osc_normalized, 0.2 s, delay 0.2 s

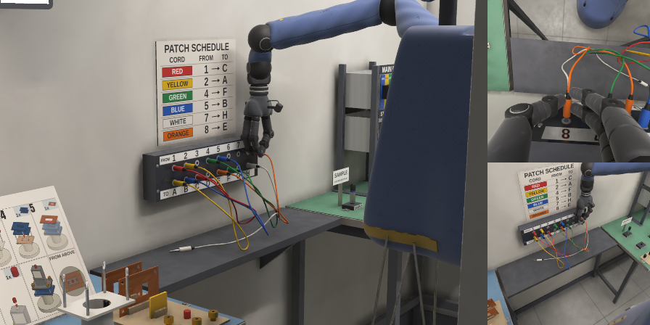R 802 -316 1073, 0 0 -100, -1 100 0, 5, tips 0 -16 176, 15 10 178, -15 13 177. Base. Camera -635 1636 1481, 60 -78 -18, -79 -61 0

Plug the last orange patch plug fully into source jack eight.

[0.042, 0.003, 0.004, 0.000, 0.000, 0.000, 1.00, 0.000, 0.000, 0.000, 0.000, 0.000, 0.000, 0.000, 0.000, 0.000, 0.000, 0.000, 0.000]
